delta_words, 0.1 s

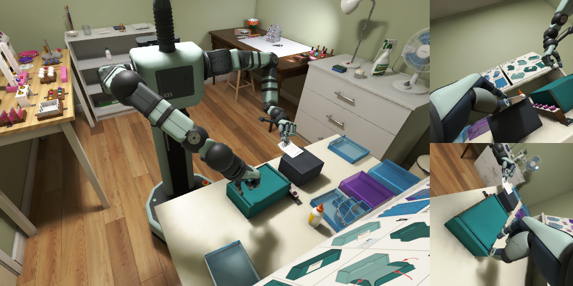R 97 552 446, 6 99 -12, 84 1 54, 13, tips 12 21 105, 13 58 105, 5 36 62, -8 34 56. L 287 577 719, -18 46 -87, -29 82 49, 0, tips 13 -33 104, 14 -42 105, 6 -36 58, -8 -34 51. Base. Camera 670, 0 63 77, 100 0 0

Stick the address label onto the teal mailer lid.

R near 1 tipaway 0 close 1t500501500i500499500m500500500r500500500 L left 9 up 20 away 6 tipaway 0t502496499i500502499m500500500r500500500
